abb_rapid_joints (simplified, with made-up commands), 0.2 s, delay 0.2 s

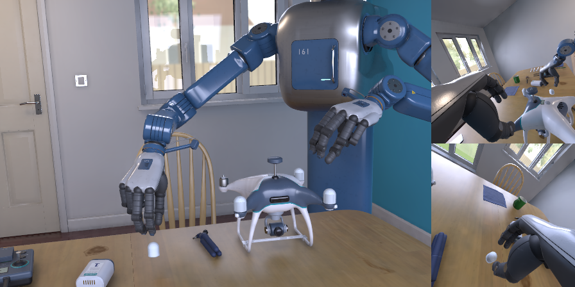R joints 49 30 -54 76 41 -58 20, 893 -191 842, 0 -1 -100, 96 29 -1, 48, tips 22 31 176, 33 99 178, 9 101 178, -14 57 92, -30 56 83. L joints 4 51 -20 137 18 -52 56, 624 202 1020, 38 -36 -85, -90 5 -43, 65, tips 21 -23 176, 34 -109 178, 9 -109 178, -14 -57 93, -30 -55 85. Torso joints 449. Camera 1795 621 1283, -82 -54 -18, -54 84 -4
T_ROB_R: MoveAbsJ [49.2,30.0,-53.7,76.1,41.1,-57.5,20.1], v10, fine, tool0;
T_ROB_R: g_MoveTo 47.5;
T_ROB_R: Set_thumb [21.7,31.2,176.3];
T_ROB_R: Set_index [33.5,99.4,178.0];
T_ROB_R: Set_middle [8.9,100.7,177.7];
T_ROB_R: Set_ring [-14.1,57.0,92.1];
T_ROB_R: Set_little [-30.2,55.8,83.3];
T_ROB_L: MoveAbsJ [4.1,51.4,-20.3,137.3,18.4,-52.1,55.7], v10, fine, tool0;
T_ROB_L: g_MoveTo 65.0;
T_ROB_L: Set_thumb [21.3,-23.1,176.4];
T_ROB_L: Set_index [33.7,-109.4,177.8];
T_ROB_L: Set_middle [8.6,-109.5,177.7];
T_ROB_L: Set_ring [-14.2,-57.3,93.4];
T_ROB_L: Set_little [-30.0,-55.4,84.6];
Set_torso [449.0];

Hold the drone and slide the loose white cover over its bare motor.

T_ROB_R: MoveAbsJ [48.9,29.9,-53.6,75.9,40.3,-56.6,20.4], v10, fine, tool0;
T_ROB_R: g_MoveTo 47.9;
T_ROB_R: Set_thumb [21.7,32.6,176.2];
T_ROB_R: Set_index [33.5,101.3,177.9];
T_ROB_R: Set_middle [9.0,100.7,177.6];
T_ROB_R: Set_ring [-14.2,56.9,94.0];
T_ROB_R: Set_little [-29.8,55.7,84.9];
T_ROB_L: MoveAbsJ [4.2,51.4,-20.3,137.3,18.4,-52.1,55.7], v10, fine, tool0;
T_ROB_L: g_MoveTo 65.6;
T_ROB_L: Set_thumb [20.6,-22.6,176.8];
T_ROB_L: Set_index [33.7,-109.0,177.9];
T_ROB_L: Set_middle [9.0,-109.8,177.8];
T_ROB_L: Set_ring [-13.9,-57.3,93.6];
T_ROB_L: Set_little [-29.5,-55.4,84.8];
